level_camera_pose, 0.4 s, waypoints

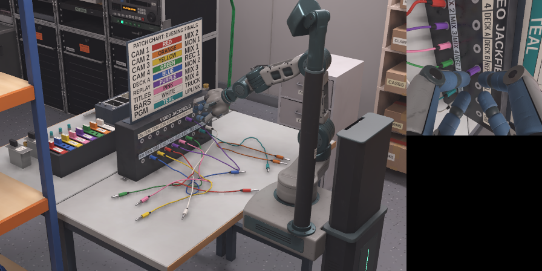R -8 956 2228, -62 61 50, 14 -55 83, 23, tips 0 -21 158, 21 0 157, 0 21 157, -21 0 157. Base. Camera 2016, 0 43 90, 100 0 0
R498739807438561550514445583023t500500500i500500500m500500500r500500500 B500500500

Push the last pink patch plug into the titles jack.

R494739789433570526481450585023i501500500m500501499
